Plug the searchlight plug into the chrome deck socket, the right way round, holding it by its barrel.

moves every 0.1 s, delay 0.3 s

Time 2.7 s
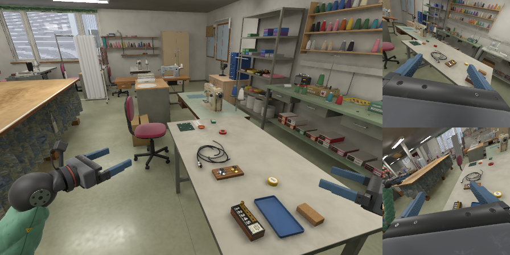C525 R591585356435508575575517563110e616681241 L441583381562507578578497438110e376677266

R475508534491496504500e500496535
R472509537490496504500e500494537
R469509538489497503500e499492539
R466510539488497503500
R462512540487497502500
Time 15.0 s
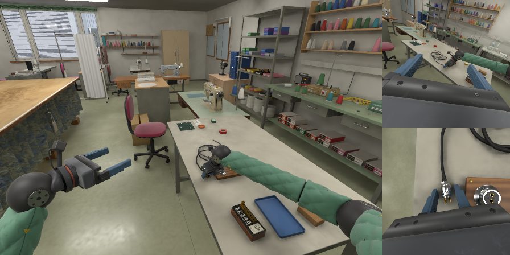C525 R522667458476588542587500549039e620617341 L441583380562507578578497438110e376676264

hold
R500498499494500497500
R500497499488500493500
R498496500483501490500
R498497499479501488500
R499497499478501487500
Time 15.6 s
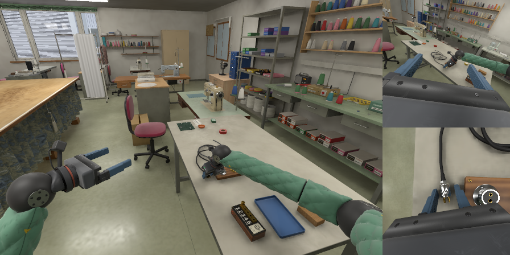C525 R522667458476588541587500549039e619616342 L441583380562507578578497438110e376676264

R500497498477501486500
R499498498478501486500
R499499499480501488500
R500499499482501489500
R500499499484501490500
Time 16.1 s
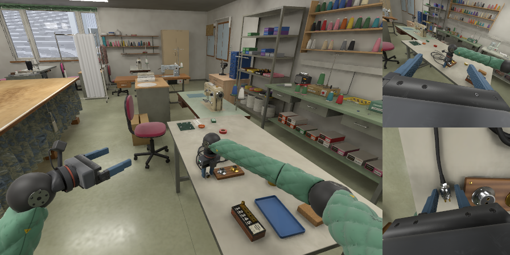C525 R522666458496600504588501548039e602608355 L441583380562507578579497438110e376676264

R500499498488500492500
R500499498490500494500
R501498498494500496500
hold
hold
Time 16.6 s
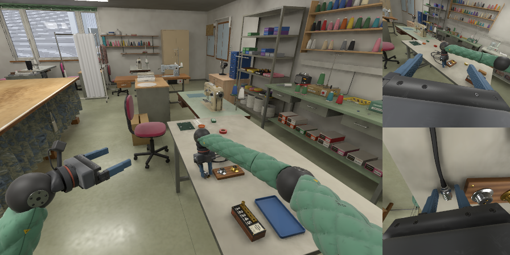C525 R522667458513595473589501546039e580602363 L441583379562507578579497438110e377676264

hold
hold
hold
R501500499
hold
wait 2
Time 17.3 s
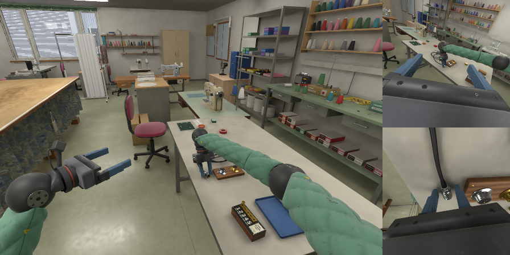C525 R522667458517593468589500546039e575601365 L441583379562507578579497438110e377676264

R501498499500500500461
hold
hold
hold
hold
hold
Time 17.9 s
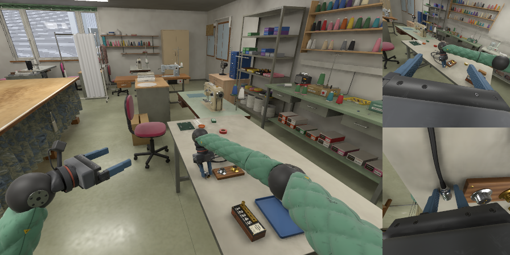C525 R522667458517593468589500546025e575601365 L441583379562507578578497438110e377676264

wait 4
R500498498
hold
hold
hold
R501481498502499501500
R501463499504497503500
R502449500510492509500
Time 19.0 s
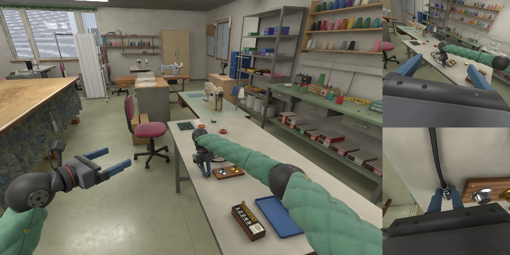C525 R522667458517593468589500546022e575601365 L441583379562507578578497438110e377676264

R504448500516486514500
R507450500519482517500
R507457500518481519500 L502498499
R509466502513479521500
R511475503508477523500 L500499500
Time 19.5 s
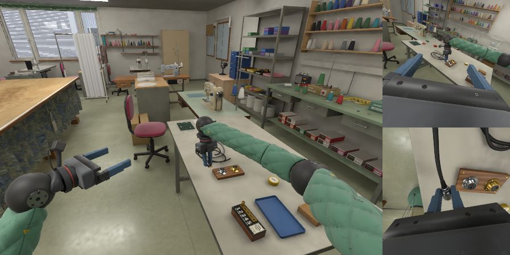C525 R523647458507599487581502559022e591596363 L441582379562507578578497438110e377676264

R512480503505476524500
R513484502503477525500
R513489502502477525500
R514491503502478526500
R514493502503479526500
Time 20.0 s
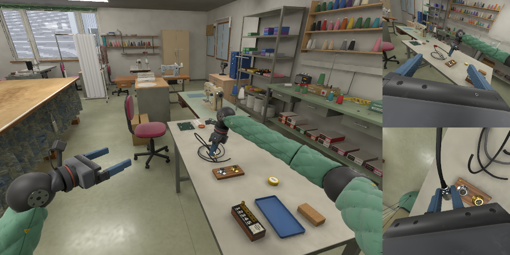C525 R528633459471596502549513586022e613596354 L441582380562507578578497438110e376676264

R514494502503480527500e488521497
R513496502505481528500e482522500
R512498502506483528500e479521502
R511501501507485527500
R509506500507487526500
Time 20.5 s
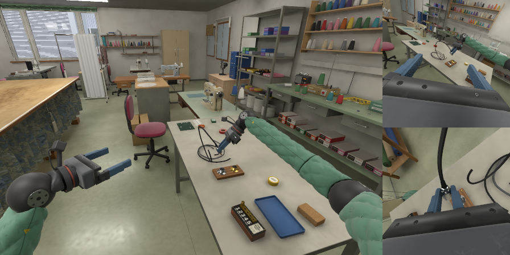C525 R536629461432572488505521598022e616605349 L441583379562507578578497438110e376676264

R506518500507491522500
R502529499505494516500
R500532498503497509500
R499525498
R499514498
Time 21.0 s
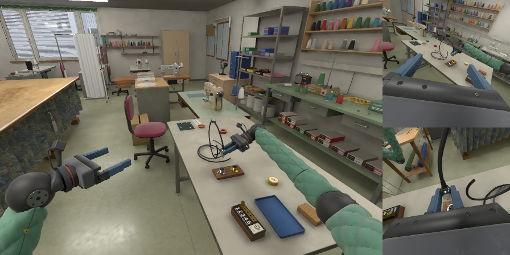C525 R541635462411540477477503597022e608615348 L441582379562507578578497438110e376676264

hold
R499498499
hold
hold
R499500497500499501500 L500499499
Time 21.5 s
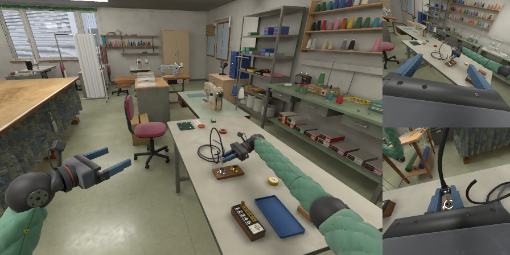C525 R541644462409535476475500597022e604620348 L441582379562507578578497438110e376676264

R499502496
R499504496
R499503497
R499503497
R499503497
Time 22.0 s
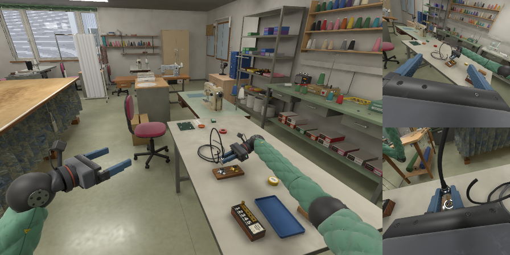C525 R541646461409535475474500597022e603620348 L441582379562507578578497438110e376676264

R499504497
R499504498
R500504498
R500503498
R499503498
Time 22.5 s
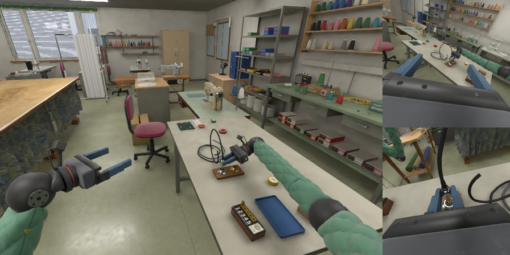C525 R541648461409535476474500597022e603621348 L441582379562507578578497438110e376676264

R499504498
R499504498
R500503499
R499504499
R498505499
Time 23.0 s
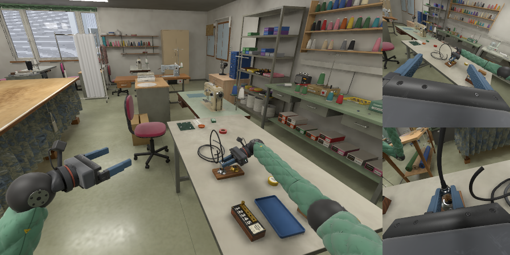C525 R541651461409535476474500597022e602622348 L441582379562507578578497438110e376676264

R498507499
R498509499
R499507499
R499507499
R498508499
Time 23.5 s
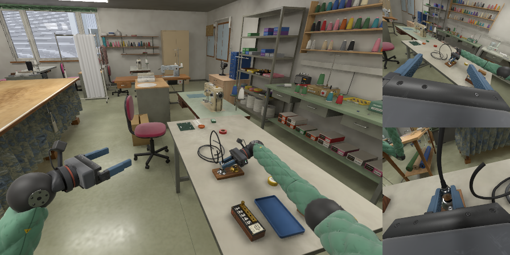C525 R541653461409534475473500596022e601622349 L441582380562507578578497438110e376676265

R498508499
R498507499
R498507499
R499499499500500500500
R499499499500501499500
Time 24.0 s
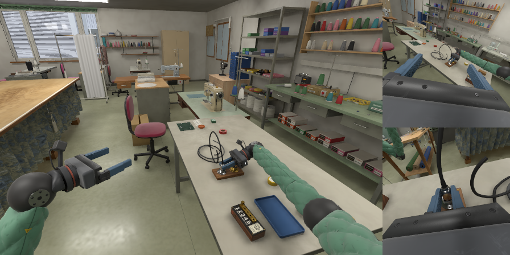C525 R541655462409534475473500596022e600622350 L441582380562507578578497438110e376676265

hold
hold
hold
hold
R498498499501501499500
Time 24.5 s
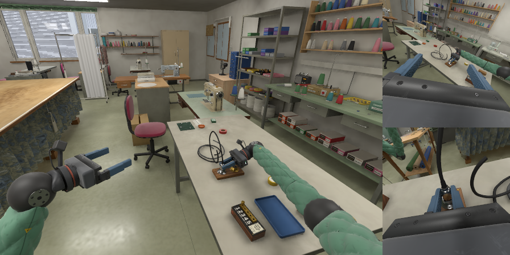C525 R541655461409534474473500596022e600622349 L441582380562507578578497438110e376676265

R498497499
R498496499
R498495499
hold
hold
R498496499501501500533
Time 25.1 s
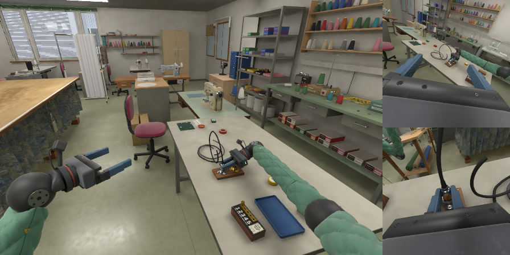C525 R541655461409534475473500596022e601622348 L441582380562507578578497438110e376676264

R498497499
hold
R500497499
R507495501
R515492503
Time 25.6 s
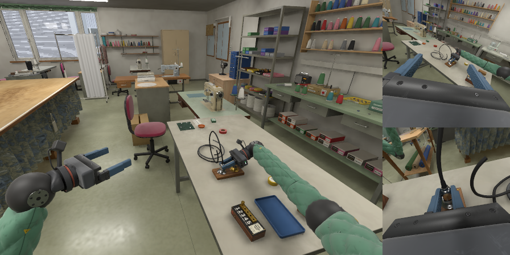C525 R541655461410535475473500596033e601623348 L441582379562507578578497438110e376676264

R524486506
R530482507
R532476508
R530473506
R525473505
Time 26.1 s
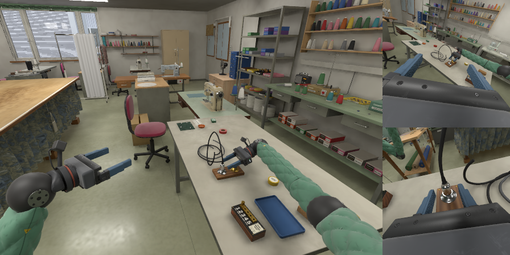C525 R548651463409535476474499597055e602620349 L441582379562507578578497438110e376676264

R522475504
R516479503
R513483502
R507489500
hold
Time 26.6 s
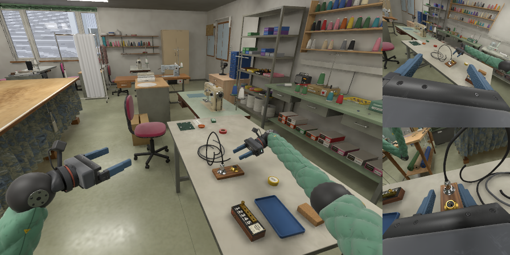C525 R562640466409535476474499597055e605610353 L441582379562507578578497438110e376676264

hold
hold
hold
hold
R497497497
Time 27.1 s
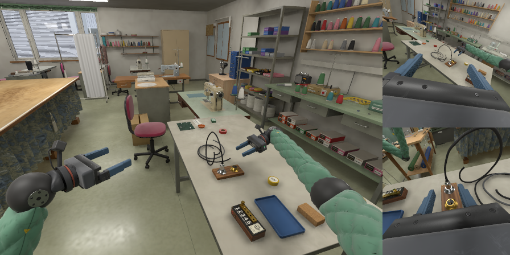C525 R565636468409535476474499597055e605606354 L441582379562507578578497438110e376676264

hold
hold
R499498497
hold
hold
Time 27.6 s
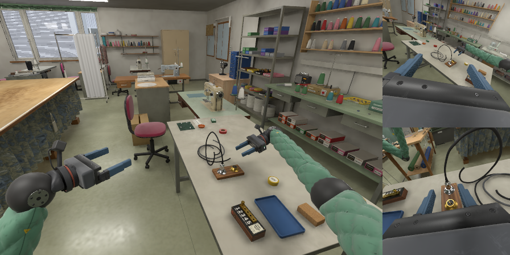C525 R565636468409535476474499597055e605606354 L441582379562507578578497438110e376676264

hold
hold
hold
hold
hold
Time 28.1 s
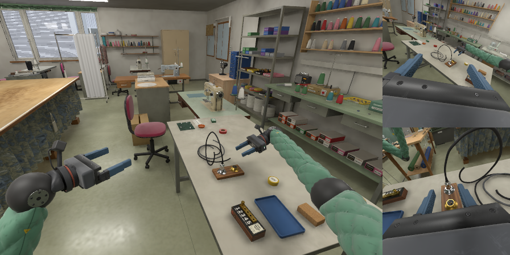C525 R565636467409535476474499597055e605606354 L441582379562507578578497438110e376676264

hold
hold
hold
hold
hold
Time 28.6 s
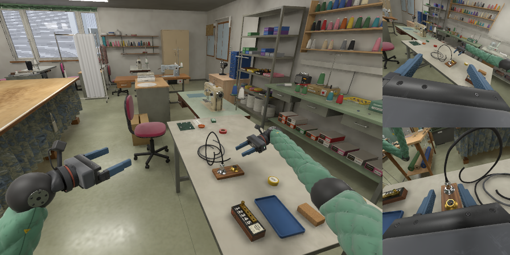C525 R565636467409535476474499597055e605606354 L441582379562507578578497438110e376676264

done
